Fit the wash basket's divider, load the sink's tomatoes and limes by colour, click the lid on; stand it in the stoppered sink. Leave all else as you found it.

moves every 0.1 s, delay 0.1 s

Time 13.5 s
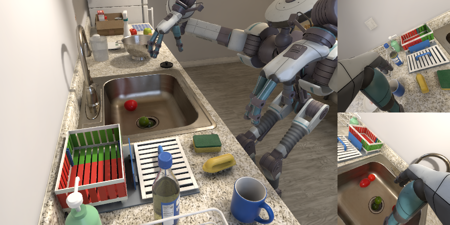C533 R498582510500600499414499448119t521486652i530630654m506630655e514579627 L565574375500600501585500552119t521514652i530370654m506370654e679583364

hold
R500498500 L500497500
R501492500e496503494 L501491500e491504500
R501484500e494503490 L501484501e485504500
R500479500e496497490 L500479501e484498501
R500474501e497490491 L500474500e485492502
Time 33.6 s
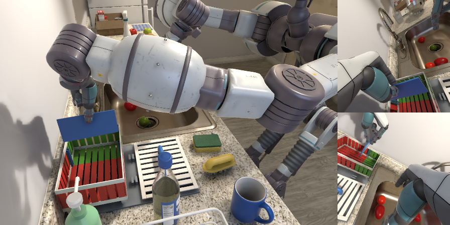C533 R490585442500600500400500495068t521498653i521618655m509554593e496544555 L441587387495600499552502414000t521453652i526436655m509444579e561557358

L499501502498500500500
L499502503495501500500
L499505506492501500500
L499507509489501500500
L499508511487502500500
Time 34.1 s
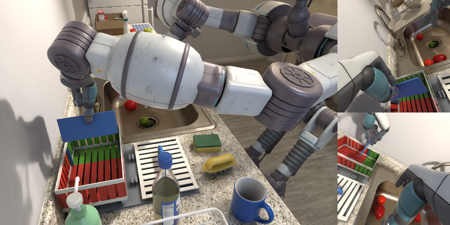C533 R490585442500600500400500495068t521498653i521618655m509554593e496544555 L440589388495599490551494414000t521453652i526436655m509444579e560556359

L499508511486502500500t508474489i504524489
L499507509488502500500
L499506507491501500500e499491504
L499504504494501500500e499493503
L500501502496500500500
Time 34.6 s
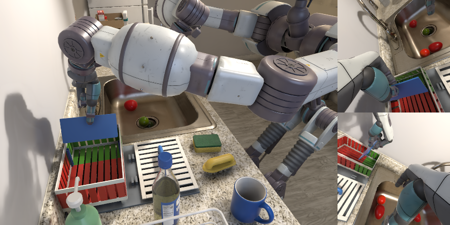C533 R490585442500600500400500495068t521498653i521618655m509554593e496544555 L440593392495595469548476416000t521453652i525436655m509444579e559552362

L500501501499500500500
hold
hold
hold
hold
hold
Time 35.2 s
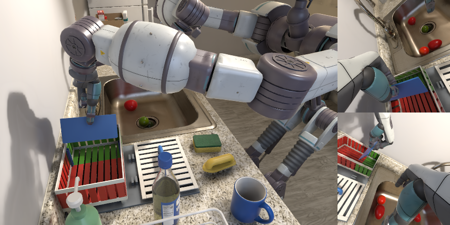C533 R490585442500600500400500495068t521498653i521618655m509554593e496544555 L440593392494595468548474416000t521453652i525436655m509444579e559552362

L500501500
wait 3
L501501500
L501503501499500501500
L501505501
L501505501499501500500t509473489i504523489
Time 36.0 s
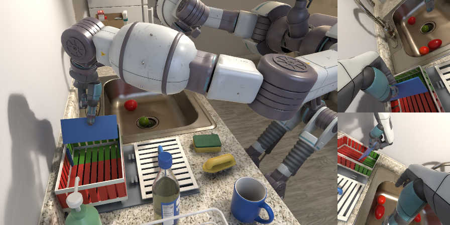C533 R490585442500600500400500495068t521498653i521618655m509554593e496544555 L440594392494594467548474416000t521453652i525436655m509444579e559553361

L500504500
L500503500
L501502500
L502501500
L502500500
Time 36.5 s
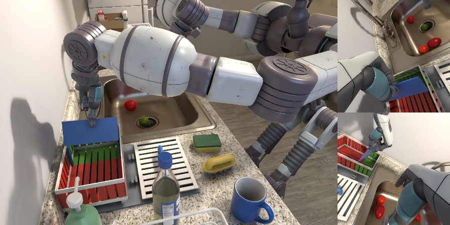C533 R490585442500600500400500495068t521498653i521618655m509554593e496544555 L440596393494594467547473416000t522452652i526436655m509444579e559553361

L502500500
hold
L500500500500500499500
L499501500501500497500
L498502500501500496500
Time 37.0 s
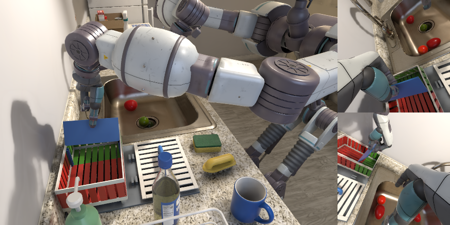C533 R490585442500600500400500495068t521498653i521618655m509554593e496544555 L441596393494594467547473416000t522452652i526435655m509444579e560553361

L497503500501500496500
L497502500500500496500
L498501500500499498500
hold
hold
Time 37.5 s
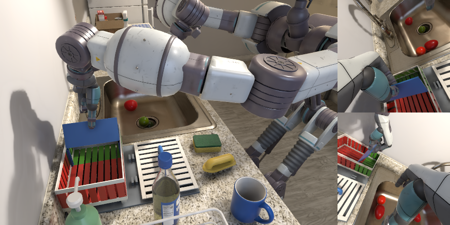C533 R490585442500600500400500495068t521498653i521618655m509554593e496544555 L440598393500595468546472416000t522452652i526435655m509444579e556554366

hold
L500501499
L499502499501500499500
L499503499
L499503499
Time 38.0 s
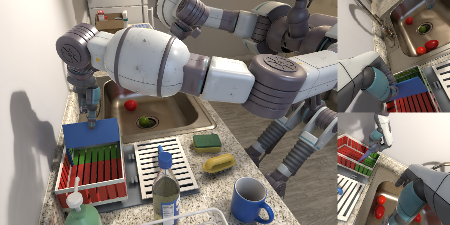C533 R490585442500600500400500495068t521498653i521618655m509554593e496544555 L440598392500595468546472416000t522452652i526435655m509444579e556554366

L500502499501500500500
L501500500502500500500
L501500499504500501500
L500500499506500501500t510474489
L500501498508500501500
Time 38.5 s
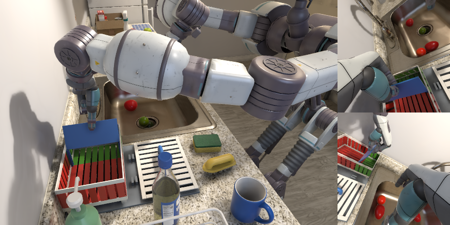C533 R490585442500600500400500495068t521498653i521618655m509554593e496544555 L440599392500596473546476414000t522452652i526435655m509444579e556556365

L500501498508500502500
L501500497508500502500
L501500496509500502500
L501500494509500502500e507508492
L502501493509500502500e507507491
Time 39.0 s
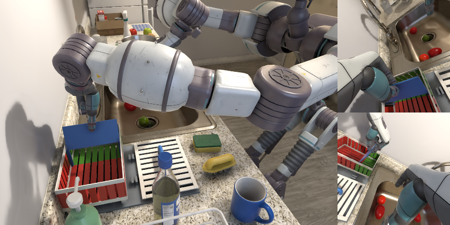C533 R490585442500600500400500494068t521498653i521618655m509554593e496544555 L440599391497599488546491412000t522452652i526435655m509444579e559561361

L502500493509500502500
L502503492508500502500
L501503492507500502500
L501505493506500501500
L502508492
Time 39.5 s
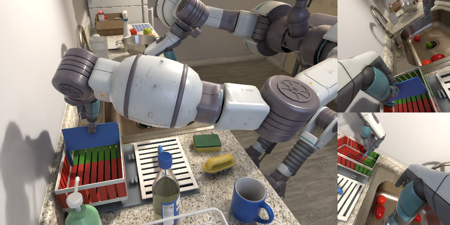C533 R490585442500600500400500495068t521498653i521618655m509554593e496544555 L441599388493600501546504411000t522452652i526435655m509444579e562564358

L502510492502500500500
L501511495499500500500
L500510498497500499500
L500512501494500499500
L500515502492500498500
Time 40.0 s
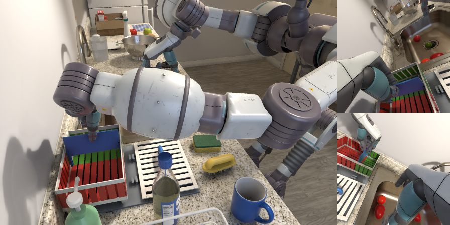C533 R490585441500600500400500495068t521498653i521618655m509554593e496544555 L441605385494600502546505411000t522452652i526435655m509444579e562568357

L500516502491500498500
L499515501492499498500
L500513500493499499500e497496501
L500510500495500499500
L500508500497500499500
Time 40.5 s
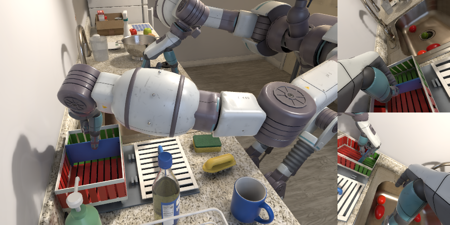C533 R490585442500600500400500495068t521498653i521618655m509554593e496544555 L441612386497599488546491412000t522453653i526436655m509444579e561567358

L500508500498500499500
hold
L500502500499500500500t510473488i504522490
hold
L500502499
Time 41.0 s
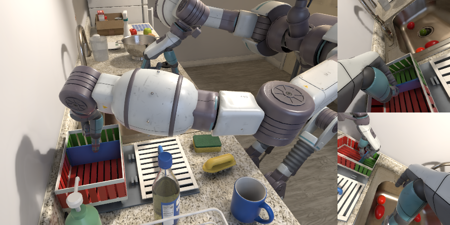C533 R490585442500600500400500495068t521498653i521618655m509554593e496544555 L441614386497599486546489412000t522453653i525436654m509444579e561568358

Lt508479492i503516494
Lt503493498i501506498
Lt500501500i500499500
hold
Lt501500500i500499500
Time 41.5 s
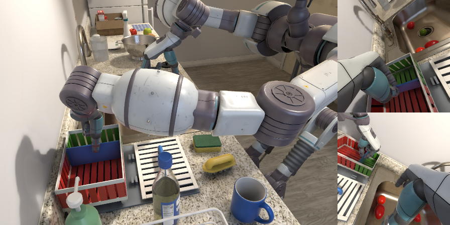C533 R490585442500600500400500495068t521498653i521618655m509554593e496544555 L441614386497599486546489412000t521455653i525435655m509444579e561568358

Lt501500500i500499500
Lt501503500i500498500
Lt500507499i498491499m500501504
Lt500508500i498488499m500501508
Lt499504500i498491500m500500506
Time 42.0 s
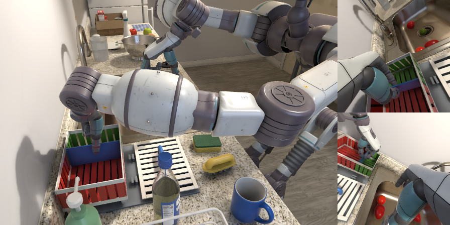C533 R490585442500600500400500495068t521498653i521618655m509554593e496544555 L441615385497599486546488412000t522458653i525431655m509445580e561568358

R500501500t500501500i500499500 L500499500i499496501m500500503
R497505501500501500500t500504500i500495500 L500494500t500503501i500496501m500500503
R493512502500503500500t500508500i500492500 L500487500t500505500i499495500m500500503
R487523503500505500500t500510500i500490500 L499475500
R482533504500506500500t500504500i500497500m500500499 L501465500t499500500i500499500m500500503
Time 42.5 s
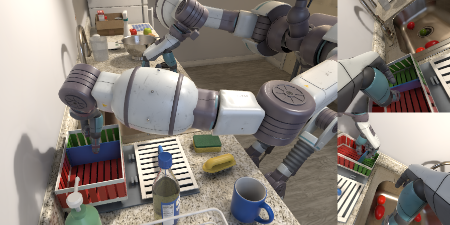C533 R488588442500600500400500497059t522503654i521612655m509554593e496547555 L441611385497599486546489412013t522466653i523419655m509445588e561565359

R477541505500508500500t500515500i501485500m500500497 L506461497500498500500t500502500i500498500m500500503e506477494
R474545506500509500500t500500499i500499500m499500500 L514461492501496500500t500505500i499495500
R474546506500510501500t500501500i500499500m500500501 L526465483502493501500t500506500i499494500m500500502
R475547506500510501500 L535472477503491501500m500500502
R475547505500509501500t500499500 L540476473504490501500
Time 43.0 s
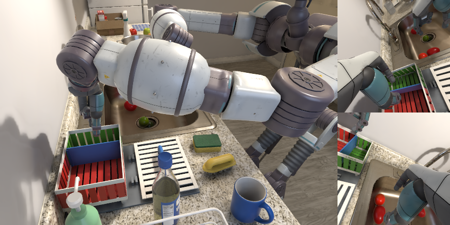C533 R476608445501600500401501512049t521511653i522605655m508554592e495557556 L447593382497599486551490415020t521470653i522414655m509445591e567557352

R474547505500509501500 L541476474504489501500e547493462
R474547506500509501500 L541476475503488501500
R475546506500509500500 L541475475503489501500
R476543506500509501500e500518495 L541476475504489501500
R479538505500508501500e500515494 L541476474504489501500
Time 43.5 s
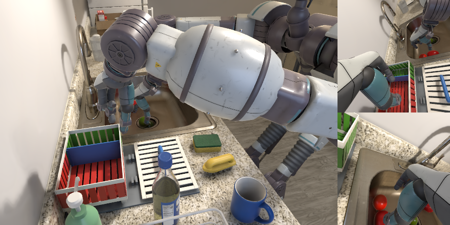C533 R462634448501600500404501529050t522510653i521606655m509554593e494569554 L469579369496600491568496427023t521472653i522412655m509445593e591554333

R486526503500506501500 L541477473504489501500
R492516502 L542478474503489501500
R496506501 L543480474503489501500
L544483474503489500500e547498485
R500500500 L544486473504489500500e549496487
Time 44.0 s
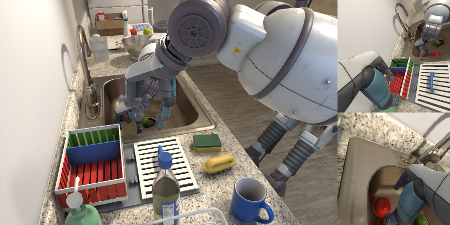C533 R455646450500600500407500537050t522510653i521606655m509554593e494575552 L491567355495600496582502442023t521472653i522412655m509445593e616553321

R500500499500501500500 L544489472504489501500
L545493471503489501500
R500500500500500500500 L545496472503489501500
L541498474503490501500
L536500478503491501500
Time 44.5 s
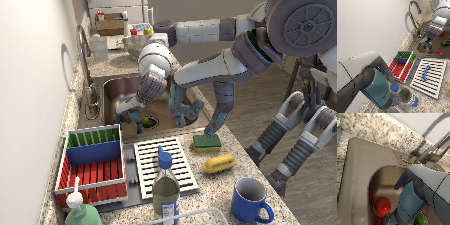C533 R455646450500600500407500537050t522510653i521606655m509554593e494575552 L517562339492600501593507463023t521472653i522412655m509445593e649555315

R500500500 L526502485502494500500
L515502491501496499500
L506501495
hold
hold
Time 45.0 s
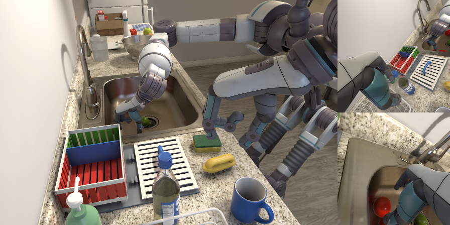C533 R455646450500600500407500537050t522510653i521606655m509554593e494575552 L528562333492600503595509471023t521472653i522412655m509445593e658556315

hold
R500505500500502500500t500499500i500502500
R499513501500504500500
R499524502500505500500
R498531502500506500500t500499500
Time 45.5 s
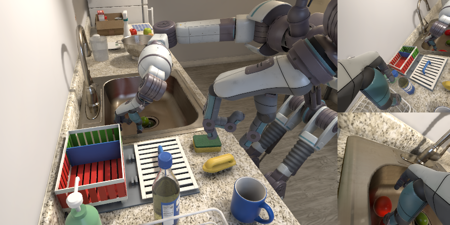C533 R455649450500600500408500540051t522509653i521607655m509554593e494576551 L528562333492600503595508471023t521472653i522412655m509445593e658556315

R499533501500504500500
R500529500
R501522500
R500515501
R500507500
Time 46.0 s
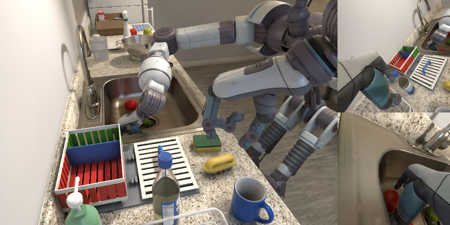C533 R454665450500600500411500545052t522509653i521608655m509554593e495584548 L527562333492600503595508471023t521472653i522412655m509445593e658556315

hold
R500500500
Rt500502500
Rt500505500i500497500
hold
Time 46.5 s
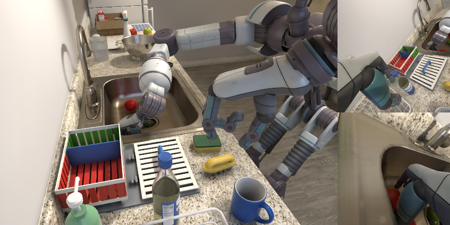C533 R454666450500600500411500545052t522509653i521608655m509554593e495585548 L527562333492600503595508471023t521472653i522412655m509445593e658556315

Rt500505500i500497500
Rt500504500i500497500
Rt500504500i500497500
Rt500504500i500496500
Ri500496500
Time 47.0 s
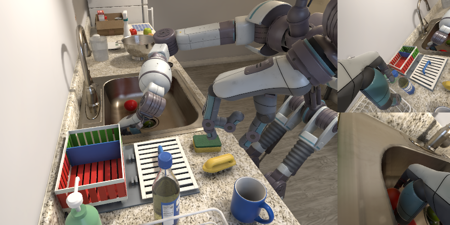C533 R454666450500600500411500545043t522515653i521603655m509554593e495585548 L527562333492600503595508471023t521472653i522412655m509445593e658556315

Rt500504500i500496500
hold
Ri500495500
Rt500504500
hold
